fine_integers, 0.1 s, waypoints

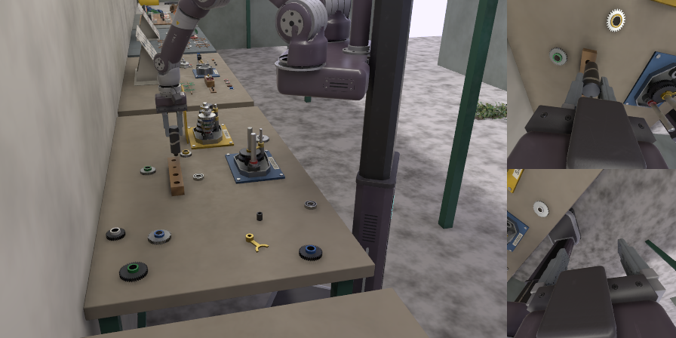R 240 -433 311, 0 0 -100, 0 -100 0, 94. L 494 107 130, -1 1 -100, -85 -53 1, 32. Base. Camera -217 1331 648, 31 -85 -43, -94 -33 -1
24036,-43333,31076,-31381,-9,-16,9400,49422,10666,12978,-27438,15276,209,3169,0,0,0

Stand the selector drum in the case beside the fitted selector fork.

23932,-43406,31059,-31424,-7,13,9400,42542,6119,14978,-27376,15365,156,0,9,-19,-3
